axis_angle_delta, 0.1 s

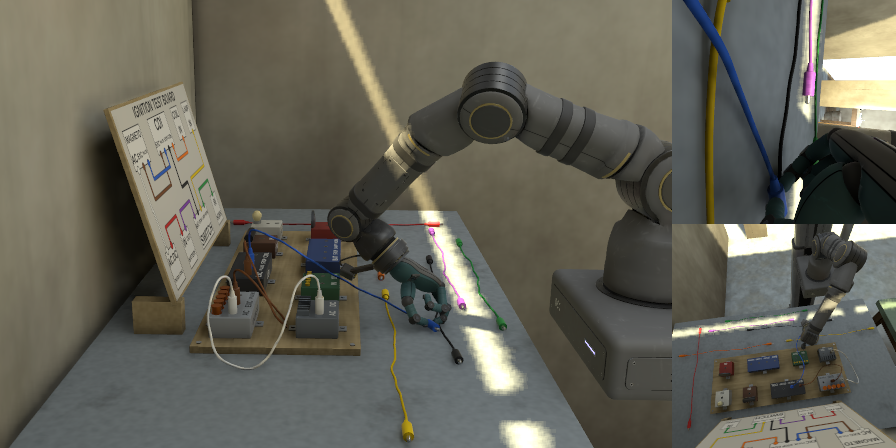R 356 -93 5, -21 60 -77, -91 -41 -7, 3, tips 15 27 91, 15 47 92, 5 37 53. Base. Camera 500 1036 470, 1 -97 -26, -100 -1 1

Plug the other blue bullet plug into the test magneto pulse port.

position: 0.0 0.0 1.0; gripper: 0.0; thumb: 0.2 1.7 -0.9; index: 0.3 -1.6 -1.1; middle: 0.0 0.1 -0.1
base: 0.0 0.0 0.0
